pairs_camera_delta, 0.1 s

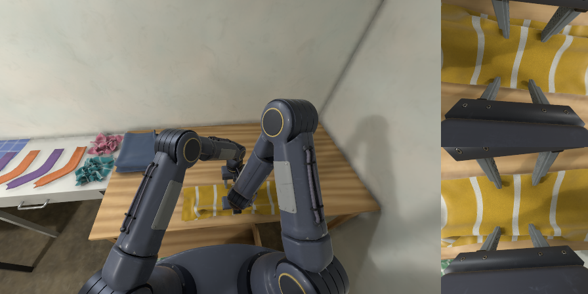R 60 264 778, -2 44 90, 99 -8 7, 61. L 62 187 844, 1 76 65, -99 8 -7, 61. Base. Head -6 49. Camera 1596, 0 -65 -76

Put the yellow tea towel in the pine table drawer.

R: position x=+0 y=+5 z=+10 rotation rx=+0.1 ry=+0.0 rz=+0.0 | L: position x=+1 y=+7 z=+9 | base forward=+0 left=+0 turn_left=+0.0
